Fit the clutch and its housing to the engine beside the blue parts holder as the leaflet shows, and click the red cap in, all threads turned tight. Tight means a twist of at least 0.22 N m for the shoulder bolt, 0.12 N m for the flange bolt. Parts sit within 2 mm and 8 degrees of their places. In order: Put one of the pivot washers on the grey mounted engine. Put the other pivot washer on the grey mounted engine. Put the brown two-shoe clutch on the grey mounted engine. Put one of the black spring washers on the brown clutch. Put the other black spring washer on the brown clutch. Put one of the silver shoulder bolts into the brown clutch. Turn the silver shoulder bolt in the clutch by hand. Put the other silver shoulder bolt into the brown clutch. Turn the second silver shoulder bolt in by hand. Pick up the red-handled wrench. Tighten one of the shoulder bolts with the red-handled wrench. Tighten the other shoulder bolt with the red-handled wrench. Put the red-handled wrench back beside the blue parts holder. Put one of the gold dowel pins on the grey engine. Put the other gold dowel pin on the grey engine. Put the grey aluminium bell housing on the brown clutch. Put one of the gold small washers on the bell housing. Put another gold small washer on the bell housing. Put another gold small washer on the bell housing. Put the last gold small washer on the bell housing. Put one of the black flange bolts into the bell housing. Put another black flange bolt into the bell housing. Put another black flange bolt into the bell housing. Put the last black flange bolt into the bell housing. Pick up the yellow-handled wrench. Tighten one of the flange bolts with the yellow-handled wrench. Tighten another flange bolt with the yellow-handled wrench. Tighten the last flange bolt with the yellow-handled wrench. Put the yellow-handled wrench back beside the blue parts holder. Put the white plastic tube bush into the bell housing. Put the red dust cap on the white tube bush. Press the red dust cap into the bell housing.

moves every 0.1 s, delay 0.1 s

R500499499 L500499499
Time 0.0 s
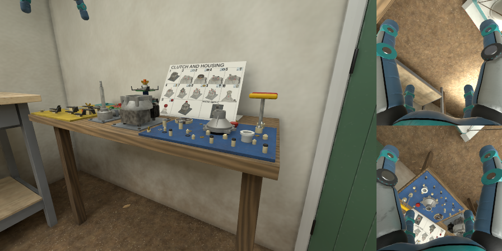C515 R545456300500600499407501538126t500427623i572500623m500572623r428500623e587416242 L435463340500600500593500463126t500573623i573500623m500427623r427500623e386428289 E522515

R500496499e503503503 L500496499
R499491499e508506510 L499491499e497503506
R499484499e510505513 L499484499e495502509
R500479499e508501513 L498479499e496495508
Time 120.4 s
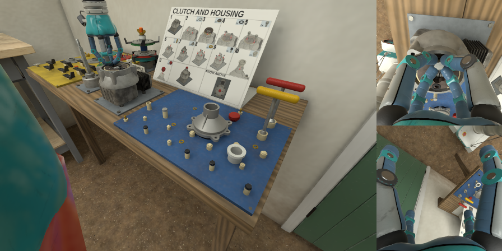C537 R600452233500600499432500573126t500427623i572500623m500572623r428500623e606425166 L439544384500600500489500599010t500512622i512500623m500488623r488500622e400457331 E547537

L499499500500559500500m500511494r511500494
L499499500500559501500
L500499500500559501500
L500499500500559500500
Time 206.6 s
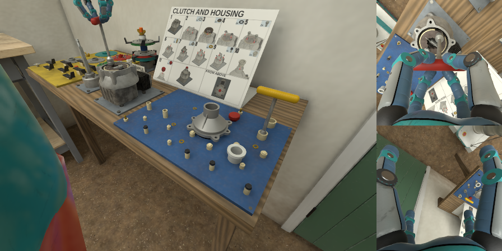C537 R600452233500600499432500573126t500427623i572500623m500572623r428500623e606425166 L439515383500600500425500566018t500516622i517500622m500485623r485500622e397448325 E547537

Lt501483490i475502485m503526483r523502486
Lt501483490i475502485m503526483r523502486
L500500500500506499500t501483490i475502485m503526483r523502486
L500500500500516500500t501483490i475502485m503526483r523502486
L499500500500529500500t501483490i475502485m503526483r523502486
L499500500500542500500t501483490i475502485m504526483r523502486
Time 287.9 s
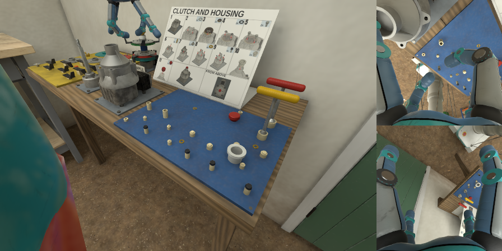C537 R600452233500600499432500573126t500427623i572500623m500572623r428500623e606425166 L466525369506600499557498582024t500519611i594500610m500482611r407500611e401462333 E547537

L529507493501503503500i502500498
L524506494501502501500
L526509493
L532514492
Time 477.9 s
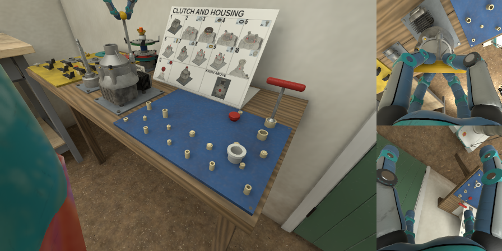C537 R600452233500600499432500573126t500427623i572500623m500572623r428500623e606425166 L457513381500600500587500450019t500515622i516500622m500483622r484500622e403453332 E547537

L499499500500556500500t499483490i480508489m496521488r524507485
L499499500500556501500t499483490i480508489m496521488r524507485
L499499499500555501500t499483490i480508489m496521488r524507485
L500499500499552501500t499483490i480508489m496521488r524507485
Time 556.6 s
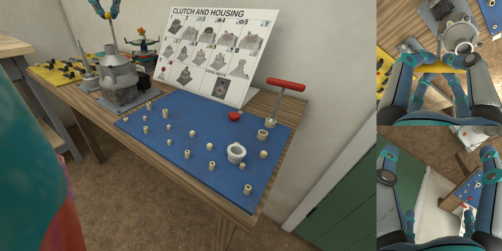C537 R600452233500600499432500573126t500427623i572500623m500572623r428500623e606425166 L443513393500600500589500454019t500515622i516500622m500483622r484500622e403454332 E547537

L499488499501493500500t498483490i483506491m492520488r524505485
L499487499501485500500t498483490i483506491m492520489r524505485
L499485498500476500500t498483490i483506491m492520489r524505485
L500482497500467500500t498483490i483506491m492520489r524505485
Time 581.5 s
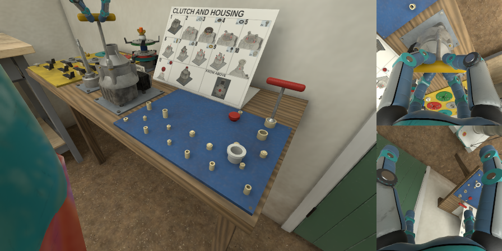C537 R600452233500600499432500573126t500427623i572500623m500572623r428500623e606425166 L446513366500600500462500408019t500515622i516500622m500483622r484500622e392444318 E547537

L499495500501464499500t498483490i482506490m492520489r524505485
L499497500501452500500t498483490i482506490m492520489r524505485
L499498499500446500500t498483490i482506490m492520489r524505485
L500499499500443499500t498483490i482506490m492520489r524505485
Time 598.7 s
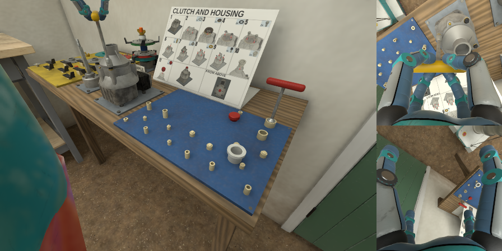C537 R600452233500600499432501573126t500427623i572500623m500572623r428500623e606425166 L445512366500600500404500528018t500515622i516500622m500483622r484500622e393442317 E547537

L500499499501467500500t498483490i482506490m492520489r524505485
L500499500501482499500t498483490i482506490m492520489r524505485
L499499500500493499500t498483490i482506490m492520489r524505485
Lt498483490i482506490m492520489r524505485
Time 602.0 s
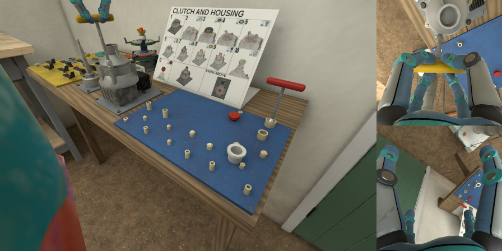C537 R600452233500600499432500573126t500427623i572500623m500572623r428500623e606425166 L446513366500600500544500590018t500515622i516500622m500483622r484500622e393442318 E547537

L499500500500555501500t498483490i482506490m492520489r524505485
L499500500500556501500t498483491i482506491m492520489r524505485
L499500499499556500500t498483491i482506491m492520489r524505485e498504501
L499500499499555500500t498483490i482506490m492520489r524505485
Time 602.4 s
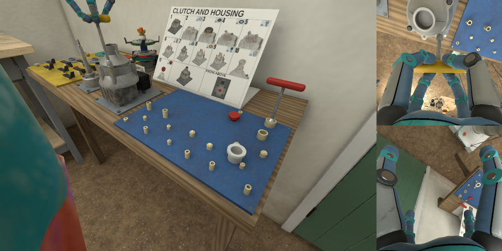C537 R600452233500600499432500573126t500427623i572500623m500572623r428500623e606425166 L445513366500600500596500529018t500515622i516500622m500483622r484500622e393442318 E547537

L500500500500555501500t498483490i482506490m492520489r524505485
L499500500500555501500t498483490i482506490m492520489r524505485
L499500500499556501500t498483490i482506490m492520489r524505485
L499500500499556501500t498483490i482506490m492520489r524505485
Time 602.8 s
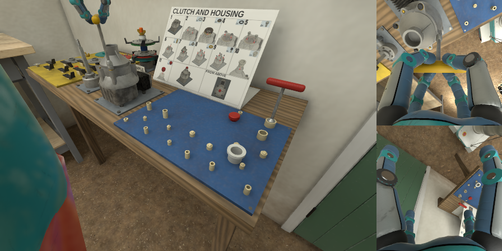C537 R600452233500600499432500573126t500427623i572500623m500572623r428500623e606425166 L446514366500600500587500450018t500515622i516500622m500483622r484500622e392444318 E547537

L499500500499555501500t498483490i482506490m492520489r524505485
L499500499500555501500t498483490i482506490m492520489r524505485
L499500499500555500500t498483490i482506490m492520489r524505485
L499500500499553500500t498483490i482506490m492520489r524505485
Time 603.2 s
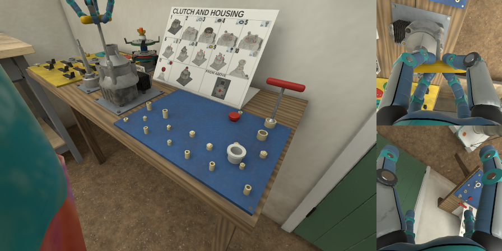C537 R600452233500600499432500573126t500427623i572500623m500572623r428500623e606425166 L446514366500600500523500403018t500515622i516500622m500483622r484500622e392444318 E547537

L499500500499543501500t498483490i482506490m492520489r524505485
L500500500500530501500t498483490i482506490m492520489r524505485
Lt498483490i482506490m492520489r524505485
L499499500500500500500t498483490i482506490m492520489r524505485
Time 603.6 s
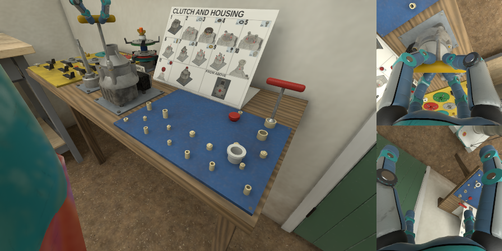C537 R600452233500600499432500573126t500427623i572500623m500572623r428500623e606425166 L446514366500600500461500408018t500515622i516500622m500483622r484500622e392444318 E547537

L499497500500495500500t498483490i482506490m492520489r524505485
L499494500500492500500t498483490i482506490m492520489r524505485
L500494500500479500500t498483490i482506490m492520489r524505485
L500496499501463499500t498483490i482506490m492520489r524505485e499502500
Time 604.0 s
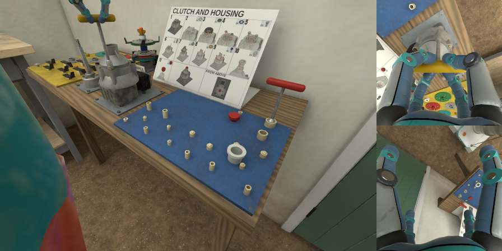C537 R600452233500600499432501573126t500427623i572500623m500572623r428500623e606425166 L445513366500600500464499407019t500515622i516500622m500483622r484500622e392443318 E547537

L500498499501451499500t498483490i482506490m492520489r524505485
L500497500501445499500t498483490i482506490m492520489r524505485
L499498500500443500500t498483490i482506490m492520489r524505485
L500498500500443500500t498483490i482506490m492520489r524505485
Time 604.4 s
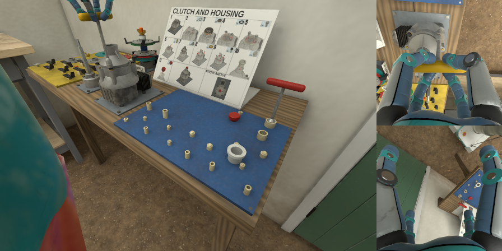C537 R600452233500600499432501573126t500427623i572500623m500572623r428500623e606425166 L446512366500600500529500404019t500515622i516500622m500483622r484500622e392444318 E547537

L500499500501442499500t498483490i482506490m492520489r524505485
L500499500501442499500t498483490i482506490m492520489r524505485
L499498499501442499500t498483490i482506490m492520489r524505485
L500498499501442500500t498483490i482506490m492520489r524505485
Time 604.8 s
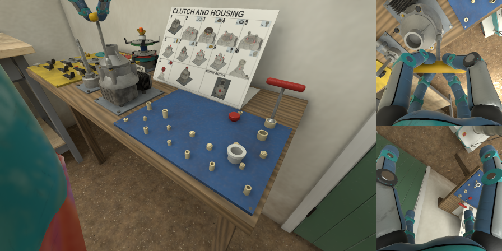C537 R600452233500600499432501573126t500427623i572500623m500572623r428500623e606425166 L446512366500600500591500459019t500515622i516500622m500483622r484500622e393443318 E547537

L500498500501442500500t498483490i482506490m492520489r524505485
L500499500500442499500t498483490i482506490m492520489r524505485e499504501
L499499500500442499500t498483490i482506490m492520489r524505485
L500498500501444499500t498483490i482506490m492520489r524505485
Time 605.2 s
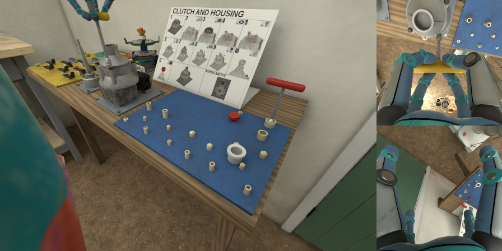C537 R600452233500600499432500573126t500427623i572500623m500572623r428500623e606425166 L446512366500600500591500542019t500515622i516500622m500483622r484500622e393443318 E547537

L500498499501454500500t498483490i482506490m492520489r524505485
L500498499500466500500t498483490i482506490m492520489r524505485
L500499500500482500500t498483490i482506490m492520489r524505485
L499499500500494500500t498483490i482506490m492520489r524505485
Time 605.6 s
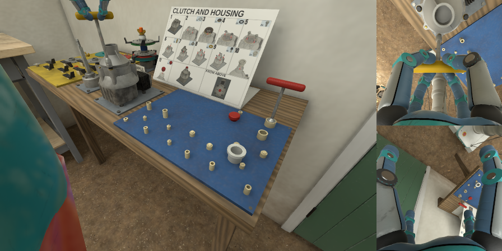C537 R600452233500600499432500573126t500427623i572500623m500572623r428500623e606425166 L446512366500600500544500590019t500515622i516500622m500483622r484500622e393443318 E547537

Lt498483490i482506490m492520489r524505485
Lt498483490i482506490m492520489r524505485
Lt498483490i482506490m492520489r524505485
L500498500t498483490i482506490m492520489r524505485
L501499501t498483490i482506490m492520489r524505485
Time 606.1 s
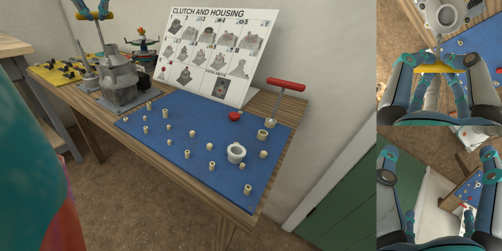C537 R600452233500600499432500573126t500427623i572500623m500572623r428500623e606425166 L446512366500600500539500592019t500515622i516500622m500483622r484500622e393443318 E547537

L501500501t498483490i482506490m492520489r524505485
L500502500t498483490i482506490m492520489r524505485
L499503499t498483490i482506490m492520489r524505485
L499503499t498483490i482506490m492520489r524505485
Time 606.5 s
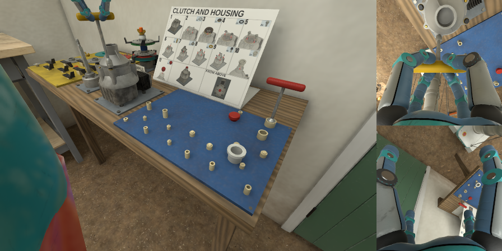C537 R600452233500600499432500573126t500427623i572500623m500572623r428500623e606425166 L446513366500600500539500592019t500515622i516500622m500483622r484500622e393443318 E547537

Lt498483490i482506490m492520489r524505485
Lt498483490i482506490m492520489r524505485
Lt498483490i482506490m492520489r524505485
Lt498483490i482506490m492520489r524505485
L500500500500501500500t498483490i482506490m492520489r524505485
L500500499500508500500t498483490i482506490m492520489r524505485
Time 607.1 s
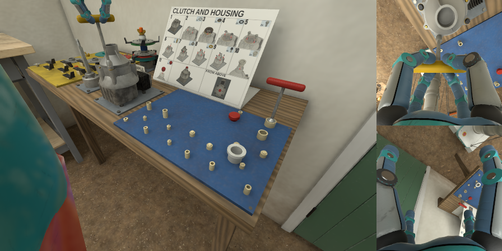C537 R600452233500600499432500573126t500427623i572500623m500572623r428500623e606425166 L446514366500600500539500592018t500515622i516500622m500483622r484500622e393443319 E547537

L500499499500519500500t498483490i483506490m492520489r524505485
L499499499500532500500t498483490i483506490m492520489r524505485
L499499500500543500500t498483490i482506490m492520489r524505485
L499499499500548500500t498483490i482506491m492520489r524505485
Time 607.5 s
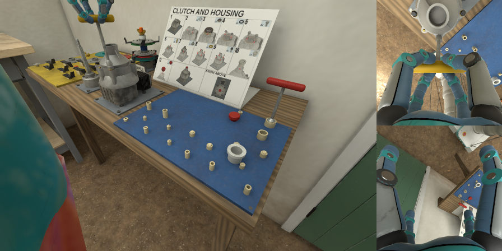C537 R600452233500600499432500573126t500427623i572500623m500572623r428500623e606425166 L446514366500600500568500573019t500515622i516500622m500483622r484500622e393443318 E547537

L500499499499549501500t498483490i483506491m492520489r524505485
L500499499499549501500t498483490i482506490m492520489r524505485
L500499500500549500500t498483490i482506490m492520489r524505485
L499499499500549500500t498483490i482506490m492520489r524505485
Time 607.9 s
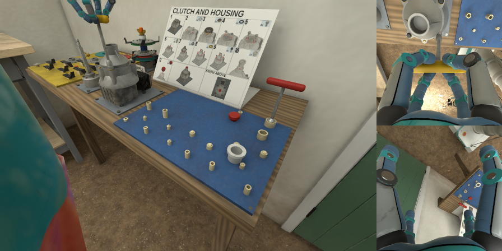C537 R600452233500600499432500573126t500427623i572500623m500572623r428500623e606425166 L446514366500600500600500510019t500515622i516500622m500483622r484500622e393443318 E547537

L499499499500547500500t498483490i482506490m492520489r524505485
L499499500500538501500t498483490i483506490m492520489r524505485
L500499500500526501500t498483490i483506491m492520489r524505485
L500499500499514500500t498483490i483506491m492520489r524505485
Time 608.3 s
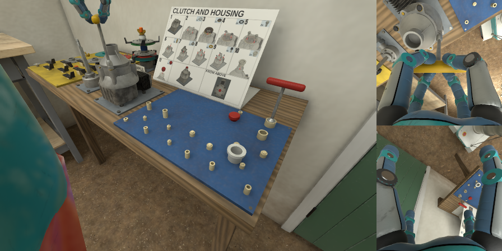C537 R600452233500600499432500573126t500427623i572500623m500572623r428500623e606425166 L446514366500600500587500451019t500515622i516500622m500483622r484500622e393443318 E547537

Lt498482490i483506491m492520489r524505485
L500499500500502500500t498482490i483506491m492521489r524505485
Lt498482490i483506491m492521489r524505485
L500499499500500500500t498482490i483506491m492521489r524505485
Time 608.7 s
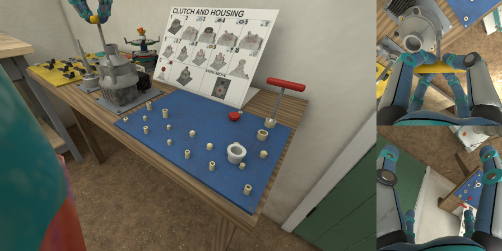C537 R600452233500600499432500573126t500427623i572500623m500572623r428500623e606425166 L446514366500600500583500445019t500515622i516500622m500483622r484500622e393443318 E547537

L500499499500493500500t498482490i483506491m492521488r524505485
L499499500500488500500t498482489i483506491m492521488r524505485
L499496500500491500500t498482489i483506490m492520488r524505485
L501493499t498483489i483506490m492520488r524505485
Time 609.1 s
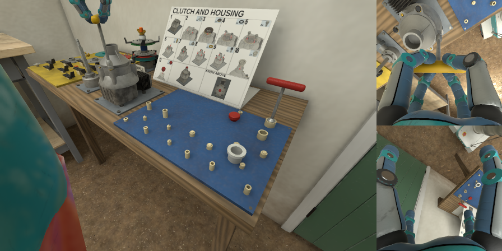C537 R600452233500600499432500573126t500427623i572500623m500572623r428500623e606425166 L446513366500600499589500455018t500515622i516500622m500483622r484500622e393443318 E547537

L507494497500499500500t498483489i483506490m492520488r524505485
L515498493500498499500t498483490i483506491m492520489r524505485
L527503489500496498500t498483490i483506491m492520489r524505485
L536506486499494498500t498483490i483506491m492520489r524505485
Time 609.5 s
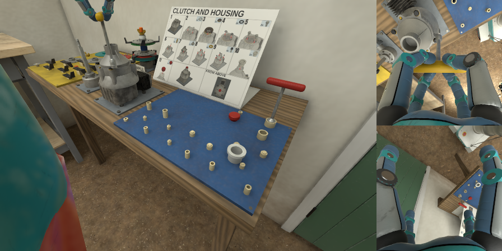C537 R600452233500600499432500573126t500427623i572500623m500572623r428500623e606425166 L450512364501600499591499458018t500515622i516500622m500484622r484500622e394444319 E547537

L543509483498492498500t498483490i483506491m492520489r524505485
L545510482498492498500t498483490i483506491m492520489r524505485
L539509484498493498500t498483490i483506491m492520489r524505485
L530507487499494498500t498483490i483506491m492520489r524505485
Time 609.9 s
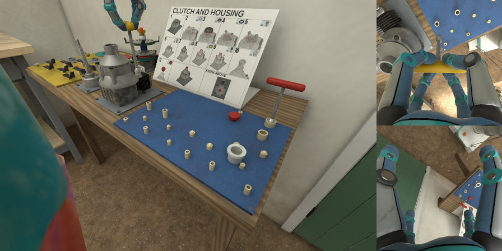C537 R600452233500600499432500573126t500427623i572500623m500572623r428500623e606425166 L469517357503600497595496468018t500515622i516500622m500484622r484500622e400450328 E547537

L525505489499495498500t498483490i483506491m492520489r524505485e515508513
L525505489499496498500t498483490i483506491m492520489r524505485
L532506488499495498500t498483490i483506491m492520489r524505485
L539509484498493498500t498483490i483506491m492520489r524505485
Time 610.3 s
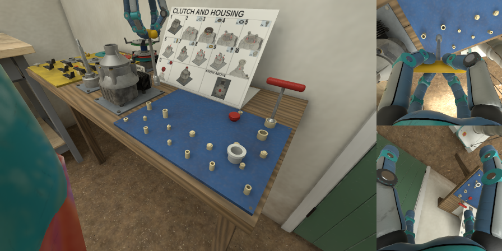C537 R600452233500600499432500573126t500427623i572500623m500572623r428500623e606425166 L481520352506600495597493475018t500515622i516500622m500484622r484500622e407455335 E547537

L547511481498492498500t498483490i483506491m492520489r524505485
L551513480498491498500t498483490i483506491m492520489r524505485
L548512480497491498500t498483490i483506491m492520489r524505485
L542509482498492498500t498483490i483506491m492520489r524505485
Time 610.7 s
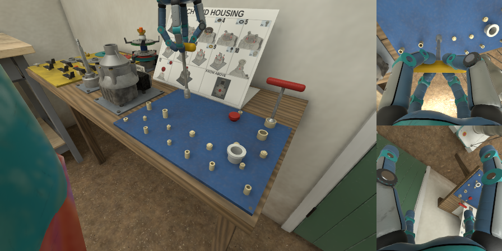C537 R600452233500600499432500573126t500427623i572500623m500572623r428500623e606425166 L501525344509599493599490487018t500515622i516500622m500484622r484500622e421464344 E547537

L532507486499494498500t498483490i483506491m492520489r524505485e530509507
Re500500500 L525505489499496498500t498483490i483506491m492520489r524505485e524507505
L524504490498496499500t498483490i483506491m492520489r524505485e523509504
L528505489498495498500t498483490i483506491m492520489r524505485e528510503
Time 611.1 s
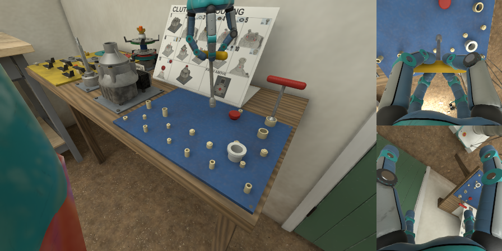C538 R599446231500600499434500575126t500427623i572500623m500572623r428500623e603420164 L517523339511599491599488493018t500515622i516500622m500484622r484500622e437463351 E547537

L537510485498493498500t498483490i483506491m492520489r524505485e536515502
Re500500500 L544510482498492498500t498483490i483506491m492520489r524505485e542515501
L543510482498493498500t498483490i483506491m492520489r524505485e542514498
L536508485498494499500t498483490i483506491m492520489r524505485e534511497
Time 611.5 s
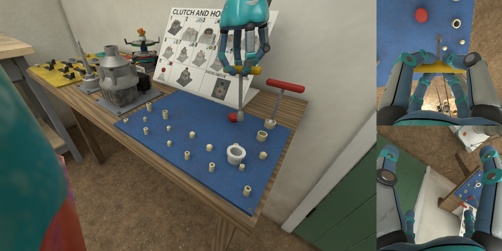C537 R600453233500600499432501573126t500427623i572500623m500572623r428500623e606425166 L531534332514598489599487506018t500515622i516500622m500484622r484500622e449475349 E547537

L526504489498495499500t498483490i483506491m492520489r524505485
L515503492t498483490i483506491m492520489r524505485
L507500496500499499500t498483490i483506491m492520489r524505485
L503499498500499499500t498483490i483506491m492520489r524505485
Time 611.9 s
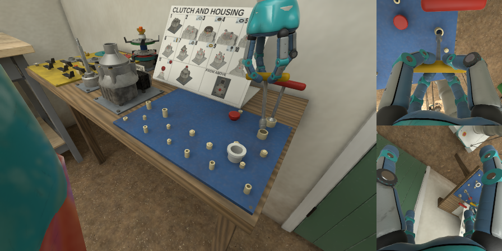C537 R600451233500600499432500573126t500427623i572500623m500572623r428500623e606425166 L542535328515598488598486512018t500515622i516500622m500484622r484500622e461478347 E547537

L501499499t498483490i483506491m492520489r524505485
Lt498483490i483506491m492520489r524505485
Lt498483490i483506491m492520489r524505485
Lt498483490i483506491m492520489r524505485
Lt498483490i483506491m492520489r524505485
L501501501t498483490i483506491m492520489r524505485
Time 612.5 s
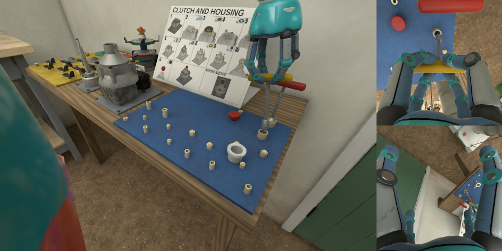C537 R600451233500600499432500573126t500427623i572500623m500572623r428500623e606425166 L542535328516598488598486513018t500515622i516500622m500484622r484500622e462478347 E547537

L503505502500500501500t498483490i483506491m492520489r524505485
L503507501t498483490i483506491m492520488r524505485
L501507500t498483490i483506491m492520488r524505485
L499504500t498483490i483506491m492520489r524505485
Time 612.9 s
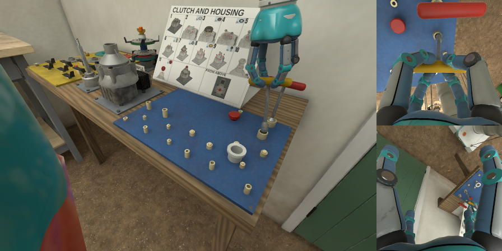C537 R600451233500600499432500573126t500427623i572500623m500572623r428500623e606425166 L544538328515598488598487513018t500515622i516500622m500484622r484500622e463479347 E547537

L498500501t498483490i483506491m492520489r524505485
L498498501500500501500t498483490i483506491m492520489r524505485
L498498500501500502500t498483490i483506491m492520489r524505485
L499498499502500502500t498483490i483506491m492520488r524505485
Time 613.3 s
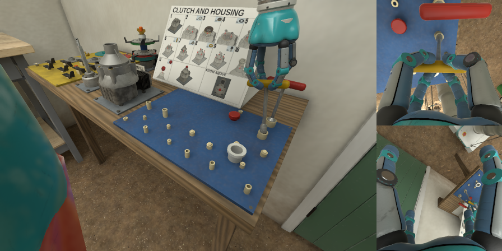C537 R600451233500600499432500573126t500427623i572500623m500572623r428500623e606425166 L543539329514598488598488513018t500515622i516500622m500483622r484500622e463480347 E547537

L500498499502500502500t498483490i483506491m492520488r524505485
L501498498503500503500t498483490i483506490m492520488r524505485
L503499497503500504500t498483490i483506490m492520488r524505485
L504499496504500504500t498483490i483506490m492520488r524505485
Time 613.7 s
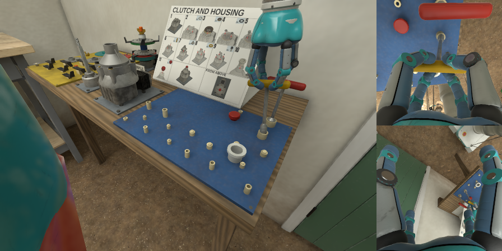C537 R600451233500600499432500573126t500427623i572500623m500572623r428500623e606425166 L543539328510599491599491512018t500515622i516500622m500483622r484500622e466479346 E547537

L504500495504500505500t498483490i483506491m492520488r524505485
L504500495504500505500t498483490i483506491m492520488r524505485
L505500495504500505500t498483490i483506491m492520488r524505485
L506500495503500504500t498483490i483506490m492520488r524505485
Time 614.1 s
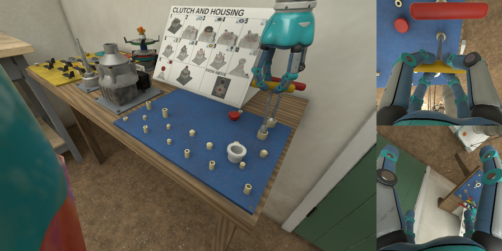C537 R600451233500600499432500573126t500427623i572500623m500572623r428500623e606425166 L545540327504600497599497512018t500515622i516500622m500483622r484500622e472478345 E547537

L505501494503500503500t498483490i482506490m492520488r524505485
L503501496t498483490i483506490m492520488r524505485
L502500498t498483490i483506491m492520488r524505485
Lt498483490i483506491m492520488r524505485
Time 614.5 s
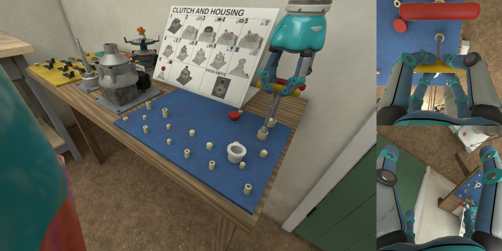C537 R600451233500600499432500573126t500427623i572500623m500572623r428500623e606425166 L547540325500600500599500512018t500515622i516500622m500484622r484500622e477478343 E547537

Lt498483490i483506491m492520488r524505485
Lt498483490i483506491m492520488r524505485
Lt498483490i483506491m492520488r524505485
Lt498483490i483506491m492520488r524505485
L500499499t498483490i483506491m492520488r524505485
L500500499t498483490i483506491m492520488r524505485
L499502499t498483490i483506491m492520489r524505485
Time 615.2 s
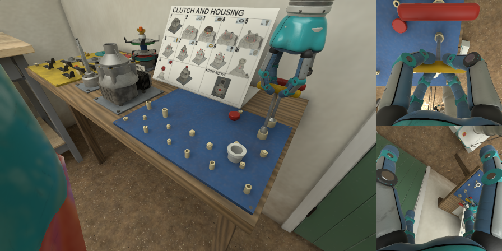C537 R600451233500600499432500573126t500427623i572500623m500572623r428500623e606425166 L548541325500600500599500512018t500515622i516500622m500484622r484500622e477478343 E547537

L499503499t498483490i483506491m492520489r524505485
L499503499t498483490i483506491m492520488r524505485
Lt498483490i483506491m492520488r524505485
Lt498483490i483506491m492520488r524505485
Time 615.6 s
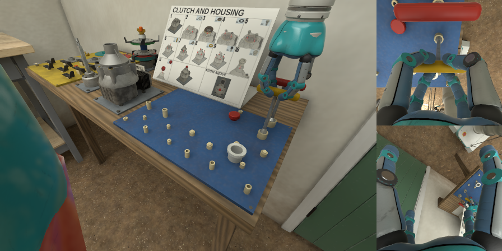C537 R600451233500600499432500573126t500427623i572500623m500572623r428500623e606425166 L548543325500600500599500512018t500515622i516500622m500484622r484500622e477479343 E547537

Lt498483490i483506491m492520488r524505485
Lt498483490i483506491m492520488r524505485
Lt498483490i483506491m492520489r524505485
L499499500t499487493i487503494m497516492r519502490
Lt500495498i495502498m498506498r507502497
Lt500501500i501500500m500499500r499500500
Lt500502500i502500500m500498500r498500500
Lt500503500i503500500m500497500r497500500
Lt500504500i504500500m500496500r497500500
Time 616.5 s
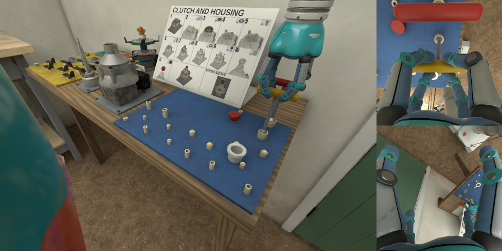C537 R600451233500600499432500573126t500427623i572500623m500572623r428500623e606425166 L548543325500600500599500512024t500518623i518500623m500481623r482500623e477480343 E547537

Lt500509500i509500500m500491500r491500500
Lt500509500i509500500r491500500
Lt500505500i506500500m500495500r494500500
hold
